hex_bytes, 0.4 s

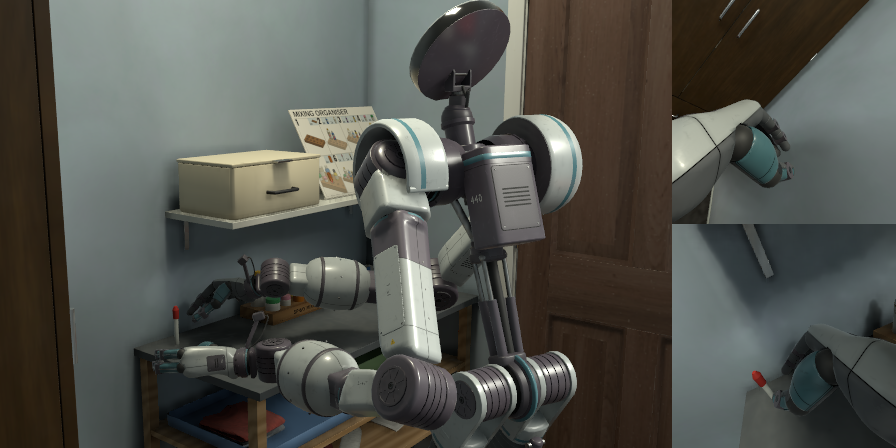R -387 635 2013, -75 58 -31, -39 -2 92, 18, tips 21 31 153, 23 85 155, 8 54 93. L -380 620 1647, -77 18 62, 64 9 77, 22, tips 21 -37 154, 30 -80 155, 6 -79 155. Base. Camera 718, 0 19 98, 100 0 0

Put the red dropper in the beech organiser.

83F80D8E6800800800D82800800800800800800800800800800800800800800800D05800800800800800800800800800800800800
